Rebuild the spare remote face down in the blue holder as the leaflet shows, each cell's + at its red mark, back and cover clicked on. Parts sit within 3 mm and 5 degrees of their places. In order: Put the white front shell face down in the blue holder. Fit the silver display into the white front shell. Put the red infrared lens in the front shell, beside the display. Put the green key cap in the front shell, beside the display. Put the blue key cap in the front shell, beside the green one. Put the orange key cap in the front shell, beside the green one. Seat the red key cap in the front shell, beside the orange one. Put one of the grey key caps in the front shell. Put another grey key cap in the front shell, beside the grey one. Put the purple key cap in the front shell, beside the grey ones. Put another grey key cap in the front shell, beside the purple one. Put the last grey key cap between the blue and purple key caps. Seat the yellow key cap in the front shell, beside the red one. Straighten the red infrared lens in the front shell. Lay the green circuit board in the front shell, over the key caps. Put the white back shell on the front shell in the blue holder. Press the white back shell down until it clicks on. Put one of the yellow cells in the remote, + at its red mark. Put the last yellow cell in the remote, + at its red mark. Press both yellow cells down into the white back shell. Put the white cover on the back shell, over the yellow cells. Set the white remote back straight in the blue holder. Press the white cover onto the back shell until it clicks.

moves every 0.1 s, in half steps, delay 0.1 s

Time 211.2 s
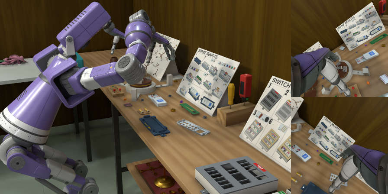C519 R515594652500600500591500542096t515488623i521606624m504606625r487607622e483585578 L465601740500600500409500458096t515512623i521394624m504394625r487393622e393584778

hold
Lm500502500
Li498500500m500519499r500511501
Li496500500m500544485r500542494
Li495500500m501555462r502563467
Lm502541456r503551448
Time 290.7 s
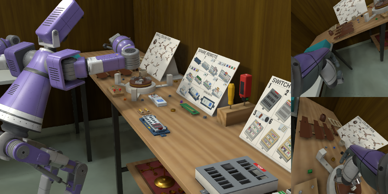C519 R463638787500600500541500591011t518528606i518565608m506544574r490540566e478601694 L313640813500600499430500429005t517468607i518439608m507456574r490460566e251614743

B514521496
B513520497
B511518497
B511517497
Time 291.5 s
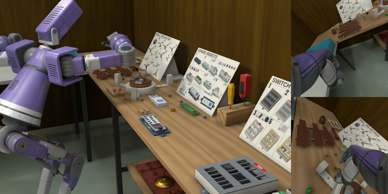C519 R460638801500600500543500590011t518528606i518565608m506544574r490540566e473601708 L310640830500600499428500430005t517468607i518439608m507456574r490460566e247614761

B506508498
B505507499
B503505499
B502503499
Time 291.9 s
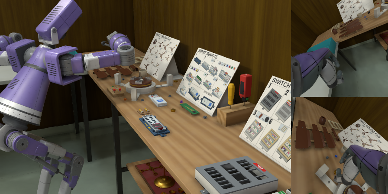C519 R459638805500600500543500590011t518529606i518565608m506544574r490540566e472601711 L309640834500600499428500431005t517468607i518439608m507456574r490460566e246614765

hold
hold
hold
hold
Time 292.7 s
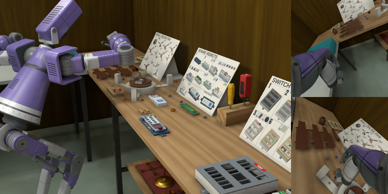C519 R458638805498600501544500590011t518529606i518565608m506544574r490540566e472602712 L309640835500600499428500431005t517468607i518439608m507456574r490460566e246614765

R470496508506506522500e500494497
R460494512507508532500e500496500
R449490515509510540500e500498500
R442486516508512549500e500498500
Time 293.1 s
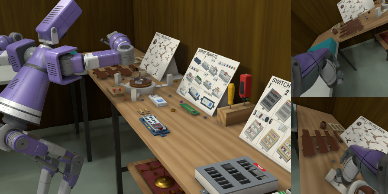C519 R450637808477597506548506587011t518529606i518565608m506544574r490540566e472601712 L309640835500600499428500431005t517468607i518439608m507456574r490460566e246614765

R437474516508516554500e500494497
R431468518507520563500e500492497
R428456521507522571500e499488501
R429444523505526578500e499490501
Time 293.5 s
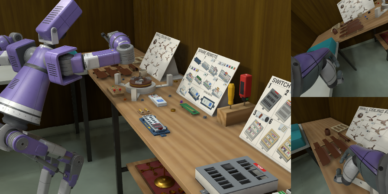C519 R434630812439578517553524581011t518529606i518565608m506544574r490540566e472599712 L309640835500600499428500431005t517468607i518439608m507456574r490460566e246614765

R433432524500530585500e500494497
R440420526497532593500e498494504
R450406528492534603500e500496500
R467398529488536607500e499490501
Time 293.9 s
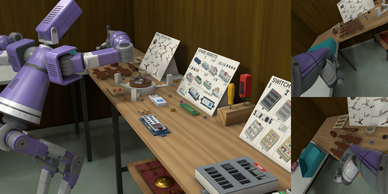C519 R420611818410527535544558569011t518528606i518565608m506544574r490540566e472597712 L309640835500600499428500431005t517468607i518439608m507456574r490460566e246614765

R482392531483538614500e500490500
R504390534477540619500e500488500
R526402536473538623500e500494500
R549400540471538630500
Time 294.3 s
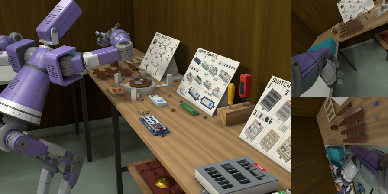C519 R421586826430462560496586551011t518528606i518565608m506544574r490540566e471595712 L309639835500600499428500431005t517468607i518439608m507456574r490460566e246613765

R567420540469536631500
R581432540469536631500
R592440541471536630500
R598450542473538630500
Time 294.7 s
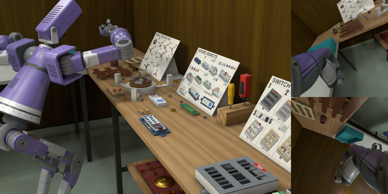C519 R439570836499442581434562543011t518528606i518565608m506544574r490540566e470592714 L309640835500600499428500431005t517468607i518439608m507456574r490460566e246613765

R601460539478540632500e486466518
R594476531479540625500e484470522
R588494524481540624500e481468527
R572508512483540619500
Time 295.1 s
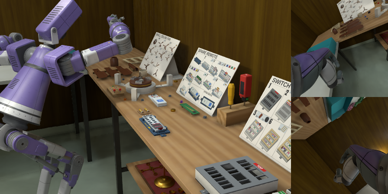C519 R462566842560484578421497561011t518528606i518565608m506544574r490540566e467585718 L309640835500600499428500431005t517468607i518439608m507456574r490460566e246613765

R556526504481542618500
R539534495481540608500e477464523
R525542489481540599500e476460518
R518546484477542589500e475464520
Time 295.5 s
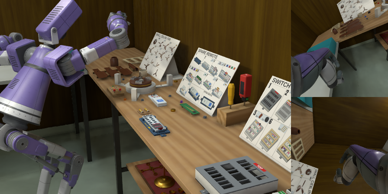C519 R472575841568547556462457582011t518528606i518565608m506544574r490540566e463578722 L309640835500600499428500431005t517468607i518439608m507456574r490460566e246614765

R514548480475540578500e475468523
R514544477473536564500e475470520
R514536474474534555500e473470518
R509528474476530548500e473472518
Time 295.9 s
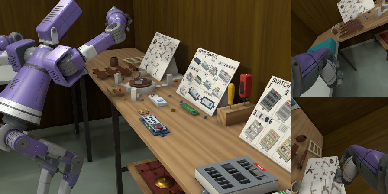C519 R474586835546584528507465593011t518528606i518565608m506544574r490540566e458572727 L309640835500600499428500431005t517468607i518439608m507456574r490460566e246613765

R503520473477528544500e474476515
R496510474482524537500e475474514
R492504475485520534500e478478511
R490498480487516530500e480482510
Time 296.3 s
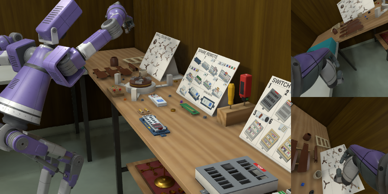C519 R473589829523597510531483593011t518528606i518565608m506544574r490540566e453567729 L309640835500600499428500431005t517468607i518439608m507456574r490460566e246614765

R488494481490514528500e482484510
R487492485491512524500e483484507
R488492487493510519500e485488508
R488492489495508515500e487490506
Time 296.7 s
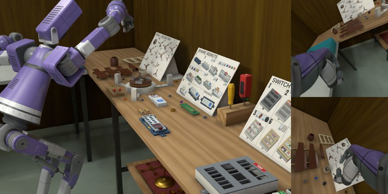C519 R470588825506600502541495591011t518528606i518565608m506544574r490540566e450564731 L309640835500600499428500431005t517468607i518439608m507456574r490460566e246613765

R491494492496506511500e491494505
R493496495498502507500e496496501
R497496497498500504500
hold
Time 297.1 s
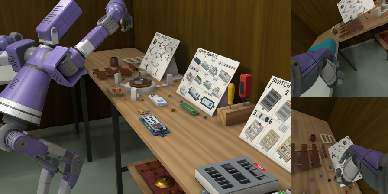C519 R468587824500600500544500590011t518528606i518565608m506544574r490540566e448563732 L309640835500600499428500431005t517468607i518439608m507456574r490460566e246614765

hold
hold
R491500484500512500500
R480500462500526500500e518488460
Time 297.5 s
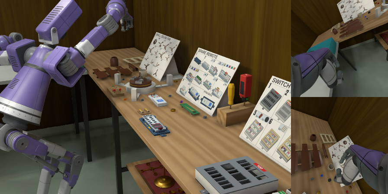C519 R467587823500600500546500589011t518528606i518565608m506544574r490540566e448562731 L309640835500600499428500431005t517468607i518439608m507456574r490460566e246614765

R460498431500544500500e528488441
R445498407500560500500e529492439
R434494392500570500500e524496449
R433496388497572500500e516502470
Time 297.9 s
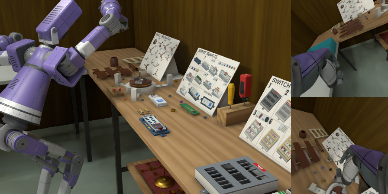C519 R457587806500600501576499565011t518528606i518565608m506544574r490540566e454561718 L309640835500600499428500431005t517468607i518439608m507456574r490460566e246614765

R436504391497572500500e504494480
R442520404497564500500e497488484
R456554429497548500500e504498489
R473590454496530501500e514518498
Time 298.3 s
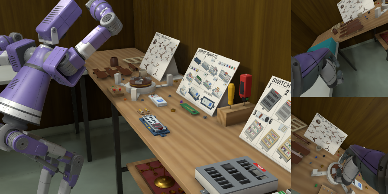C519 R445591787501600502597498526011t518528606i518565608m506544574r490540566e455560714 L309640835500600499428500431005t517468607i518439608m507456574r490460566e246613765

R490620480497514503500e524536506
R498634494e529548512
R499640499e529554517
R499644499e526560523
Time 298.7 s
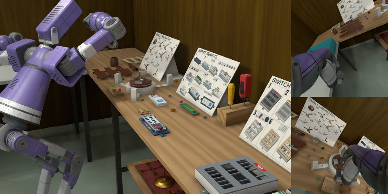C519 R444618784501600501598499520011t518528606i518565608m506544574r490540566e461569716 L309640835500600499428500431005t517468607i518439608m507456574r490460566e246613765

R500644500499500501500e520558525
R500640500e511552530
R499638499e508554533
R499624499e508558530
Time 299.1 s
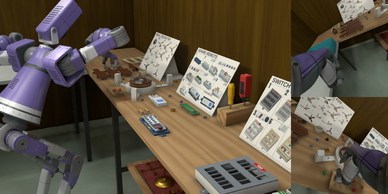C519 R444647784500600500598500520011t518528606i518565608m506544574r490540566e464580722 L309640835500600499428500431005t517468607i518439608m507456574r490460566e246613765

R500596500e506550524
R500566500
R500532500
hold
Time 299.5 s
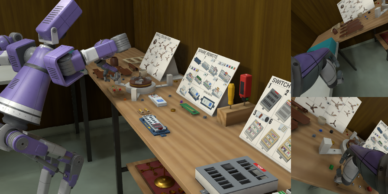C519 R444662784500600500598500520011t518528606i518565608m506544574r490540566e465588725 L309640835500600499428500431005t517468607i518439608m507456574r490460566e246613765

hold
hold
R502508506500498500500
R505516512500494500500
R506526516499492499500
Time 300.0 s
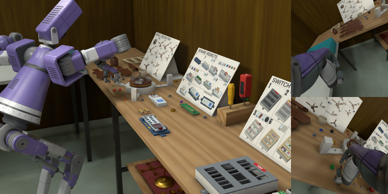C519 R444664785500600500598500522011t518528606i518565608m506544574r490540566e465589726 L309640835500600499428500431005t517468607i518439608m507456574r490460566e246613765

R506530516500492500500
R505530512500494500500
R502524506
R500518500
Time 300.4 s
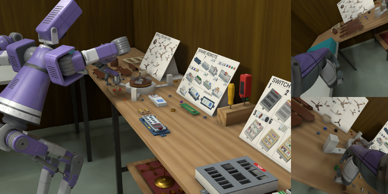C519 R445669787500600500597500526011t518528606i518565608m506544574r490540566e465593727 L309640835500600499428500431005t517468607i518439608m507456574r490460566e246613765

R500512500
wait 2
R500500500
hold
Rt500502500i500497500
Rt500505500i501495500
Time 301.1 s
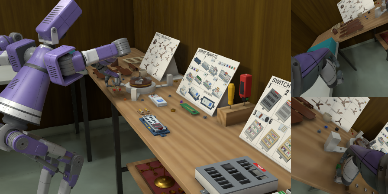C519 R445671787500600500597500526010t518529606i518564608m506544574r490540566e465594728 L309640835500600499428500431005t517468607i518439608m507456574r490460566e246613765

hold
Ri501495500
Rt500502500i500495500
Rt500502500i500495500
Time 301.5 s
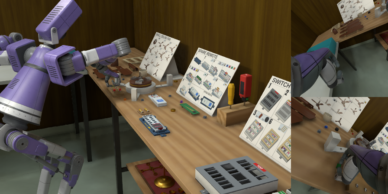C519 R445671787500600500597500526002t518533606i519558608m506544574r490540566e465594727 L309640835500600499428500431005t517468607i518439608m507456574r490460566e246613765

Rt500498500i500499499
Rt500501499i500498498m500500499r500500499
Rt500505497i501495496m500500497r500500497
Rt501507497i501494497
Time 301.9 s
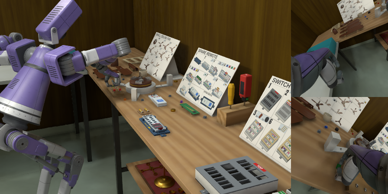C519 R445671787500600500597500526002t518534606i519557607m506544573r490540565e465594727 L309640835500600499428500431005t517468607i518439608m507456574r490460566e246613765

Rm500500497r500500497
Rt500507497i501492497m500500497r500500497
Rt500507497m500500497
Rm500500497r500500497
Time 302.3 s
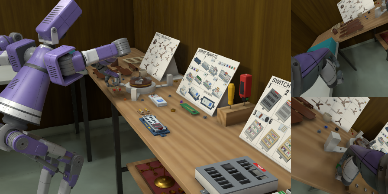C519 R445671787500600500597500526001t518534606i518557608m506544569r490540561e465594727 L309640835500600499428500431005t517468607i518439608m507456574r490460566e246613765

hold
Ri502492495m500500497r500501497
R500500500
R500496500m500500497r500501498
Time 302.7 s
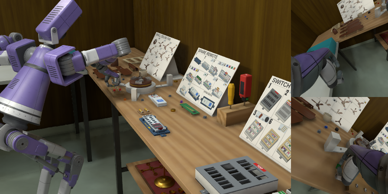C519 R445671787500600500597500526001t518534606i519557608m506544565r490541558e465594727 L309640835500600499428500431005t517468607i518439608m507456574r490460566e246613765

R500486500
R501474499m500501498r500501498e501480492
R504458496500498500500e501468483
R509442492500496500500e503462473
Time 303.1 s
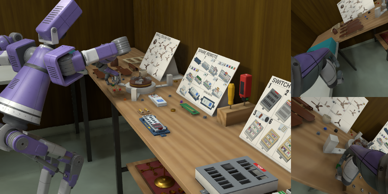C519 R446666787500600500597500526002t518534606i519557608m506545563r490542556e465590726 L309640835500600499428500431005t517468607i518439608m507456574r490460566e246614765

R515422490497494500500e507454459
R521412487497494500500e507452451
R531408483497490500500e507456441
R541410483497486500500
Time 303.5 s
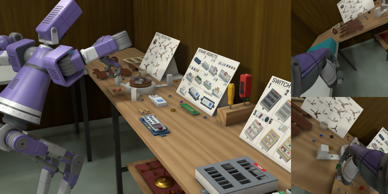C519 R450648784501600499595500531002t518534606i519557608m506545563r490542556e467581716 L309640835500600499428500431005t517468607i518439608m507456574r490460566e246614765

R556426488496482498500
R570446497496478498500e519512440
R586470504495472497500
R599486506493468498500
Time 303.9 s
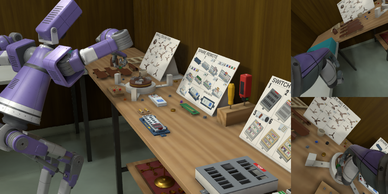C519 R464636783502600496589500546002t518534606i519557608m506545563r490542556e470581703 L309640835500600499428500431005t517468607i518439608m507456574r490460566e246613765

R595496496493466495500
R586498483495464494500
R571502459495462494500
R555502438495462494500
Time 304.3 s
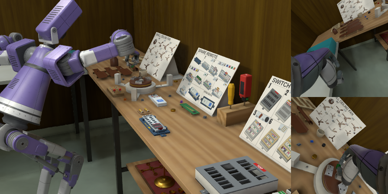C519 R482636779507599492575500567002t518534606i519557608m506545563r490542556e472587691 L309640835500600499428500431005t517468607i518439608m507456574r490460566e246613765

R536502414495462494500
R526502402495464494500
R523512402496468496500
R525522411496470496500
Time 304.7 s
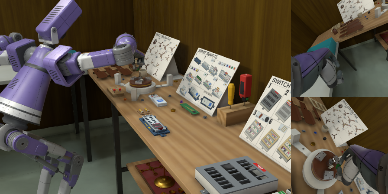C519 R489637760513599491555500583002t518534606i519557608m506545563r490542556e470594669 L309640835500600499428500431005t517468607i518439608m507456574r490460566e246613765

R526530429496476496500
R525532446497480497500
R519530467499488499500
R517522483499494499500
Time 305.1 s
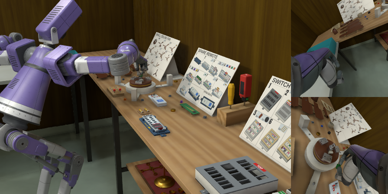C519 R494643748517598492542500591002t518534606i519557608m506545563r490542556e465601656 L309640835500600499428500431005t517468607i518439608m507456574r490460566e246613765

R510512494
R503506497
R500502500500500500500
hold
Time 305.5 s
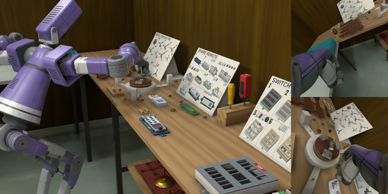C519 R495645748517598491542501591002t518534606i519557608m506545563r490542556e465602656 L309640835500600499428500431005t517468607i518439608m507456574r490460566e246613765

hold
B501499494
B503498483
B505496471
B507494459
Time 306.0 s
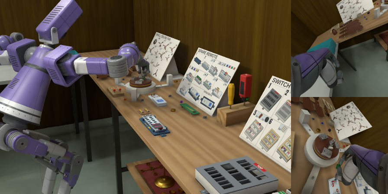C519 R497645743517598491544501590002t518534606i519557608m506545563r490542556e464602651 L314640836500600499426500433005t517468607i518439608m507456574r490460566e250613770

B509492448
B510491439
B512489430
B512488425
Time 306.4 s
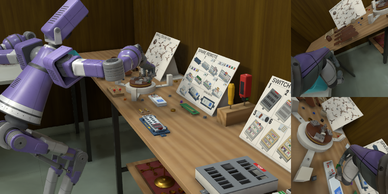C519 R506645720516598488558501582002t518534606i519557608m506545563r490542556e458602632 L339640840500600499416500445005t517468607i518439608m507456574r490460566e267613785

B513488420
B513488420
B513488420
B513487419
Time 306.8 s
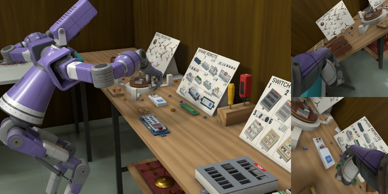C519 R512645684513598485575500567002t518534606i519557608m506545563r490542556e445602609 L377640838500600499406500466005t517468607i518439608m507456574r490460566e295613802

B513488423
B512489429
B510491438
B509492445
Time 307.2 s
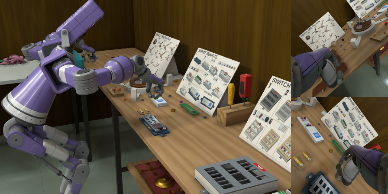C519 R510645649509598483587500549002t518534606i519557608m506545563r490542556e429602590 L411640829499600499401499487005t517468607i518439608m507456574r490460566e322613811

B507494457
B505495468
B503497480
hold
